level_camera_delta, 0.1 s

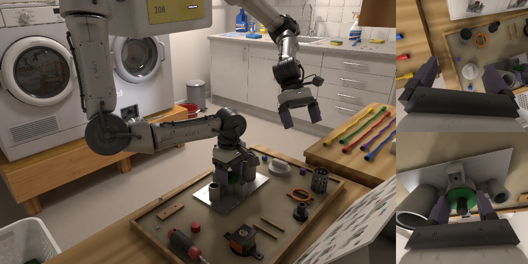R 75 501 732, 0 100 -1, -71 -1 -70, 57. L 316 378 834, 20 80 -56, -94 0 -34, 94. Base. Camera 570, -2 43 90, 100 4 0

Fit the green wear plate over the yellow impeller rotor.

R500500500500500500515 B500500500
